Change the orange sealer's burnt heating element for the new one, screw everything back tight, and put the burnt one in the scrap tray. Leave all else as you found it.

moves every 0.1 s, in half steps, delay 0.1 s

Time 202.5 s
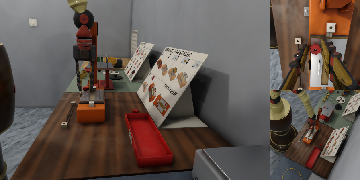C516 R450551449500600500597500523031e405387437

R498498499500432500500
R498496499500402500500
R498496499500392500500
R498496499500392500500
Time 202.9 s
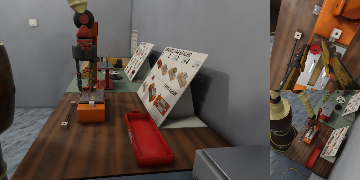C516 R450551449500600500579500561031e405387437

R498498499502392501500
R498498499502390501500
R499498497501390498500
R499496497501392498500
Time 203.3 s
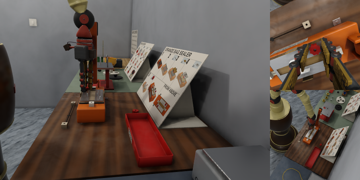C516 R450551449500600500509500600031e406387437

R498496499500392500500
R500498500500392500500
R500498500500390500500
R498498499501390498500
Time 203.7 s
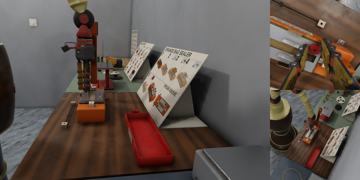C516 R450551449500600500427500568031e406387437

R498496499501392498500
R498496499500392500500
R498498499500392500500
R498498499500392500500
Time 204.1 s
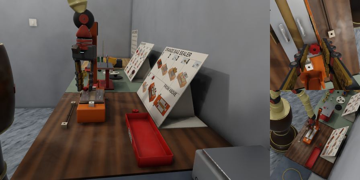C516 R450550449500600500400500503031e405387437

R498496499501390498500
R500496500501390498500
R498498499500392500500
R498498499500392500500
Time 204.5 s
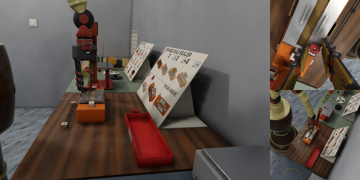C516 R450550449500600500437500422031e405387437

R498498499500392500500
R498496499500416500500
R498496499500458500500
hold
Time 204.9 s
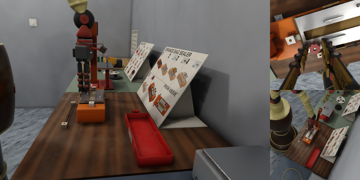C516 R450550449500600500500500400031e405387437

hold
R498498499500502500479
hold
hold
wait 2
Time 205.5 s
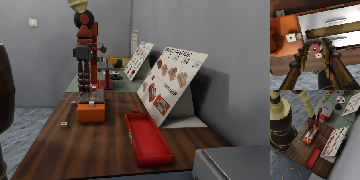C516 R450551449500600500501500400031e405387437

hold
hold
hold
hold
